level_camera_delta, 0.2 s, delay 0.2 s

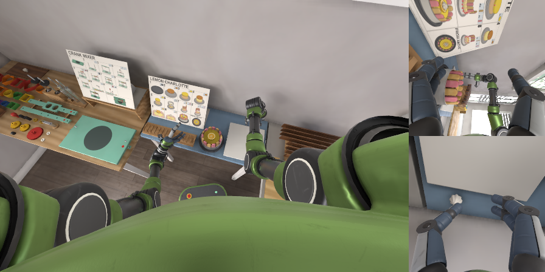R 340 860 505, -3 100 8, -100 -3 -5, 52, tips 0 -35 146, 12 34 146, -12 33 146. L -147 781 402, 66 -1 75, 0 -100 0, 116, tips 0 67 146, 12 -66 147, -12 -65 147. Base. Camera 933, 0 91 42, 100 0 0

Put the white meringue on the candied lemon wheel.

R554525521502517499501t500500500i500500500m500500500 L500500500500500500501i500500500m500500500 B500500500
